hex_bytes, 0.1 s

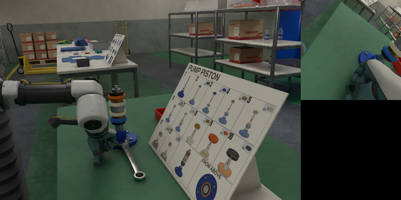R -171 411 757, -1 100 4, -4 -4 100, 17, tips 17 24 107, 17 70 108, 6 43 74, -10 40 66, -21 39 60. Base. Camera 1209, -1 29 96, 100 4 0

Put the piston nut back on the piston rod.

8027FD810800800800D0D800800800800800800800800800800800800800800800800800800
